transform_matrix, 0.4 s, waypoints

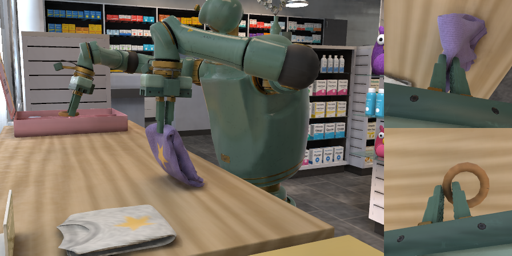R 642 -205 122, 34 3 -94, 8 -100 -1, 15. L 503 302 132, 6 0 -100, -100 0 -6, 8. Base. Camera 816 1125 267, -42 -90 -15, -91 42 1
right matrix: 0.938 0.078 0.339 0.642 0.071 -0.997 0.034 -0.205 0.341 -0.008 -0.940 0.122; gripper: 0.015
left matrix: -0.003 -0.998 0.062 0.503 -1.000 0.003 0.001 0.302 -0.001 -0.062 -0.998 0.132; gripper: 0.008
base: 0.000 0.000 0.000

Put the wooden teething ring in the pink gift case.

right matrix: 0.938 0.078 0.338 0.642 0.071 -0.997 0.033 -0.206 0.340 -0.007 -0.940 0.227; gripper: 0.000
left matrix: -0.002 -0.998 0.065 0.503 -1.000 0.002 -0.002 0.303 0.002 -0.065 -0.998 0.238; gripper: 0.007
